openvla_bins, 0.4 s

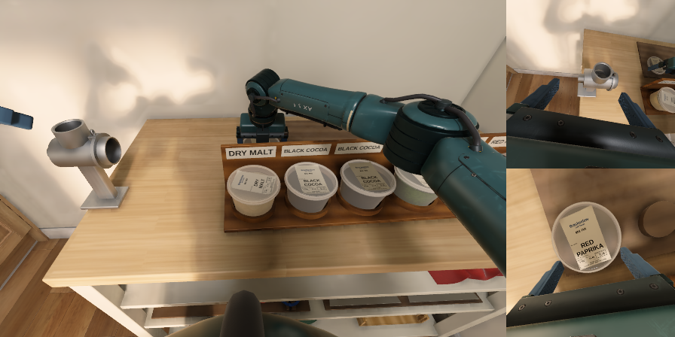R 25 -56 641, 1 56 83, 100 0 -1, 105. L -395 -73 323, 8 7 99, 99 7 -8, 110. Base. Head -2 41. Camera 1248, 0 -75 -66

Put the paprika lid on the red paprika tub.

150 84 86 130 129 129 223 128 128 128 128 128 128 255 128 128 128 128 128
